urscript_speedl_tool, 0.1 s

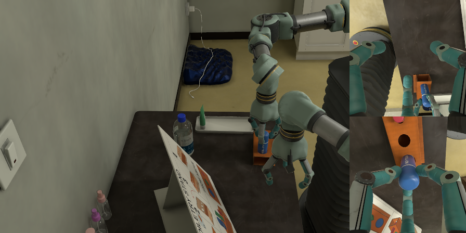R 224 871 1010, 0 100 0, 65 0 -76, 27, tips 0 -20 146, 20 11 146, -19 11 146. L 246 829 787, 0 100 0, -96 0 -29, 80, tips 0 49 147, 41 -24 146, -41 -24 147. Base. Camera 978, -5 60 80, 100 8 0

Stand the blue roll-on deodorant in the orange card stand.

speedl(in_tool([0.001, 0.001, 0.057, 0.00, 0.00, 0.00]), a=5) # right
rq_move(233) # right
set_thumb([0.000, 0.000, 0.000]) # right
set_index([0.000, 0.000, 0.000]) # right
set_middle([0.000, 0.000, 0.000]) # right
speedl(in_tool([0.000, 0.000, 0.000, 0.00, 0.00, 0.00]), a=5) # left
rq_move(111) # left
set_thumb([0.000, 0.000, 0.000]) # left
set_index([0.000, 0.000, 0.000]) # left
set_middle([0.000, 0.000, 0.000]) # left
set_base([0.000, 0.000, 0.00])
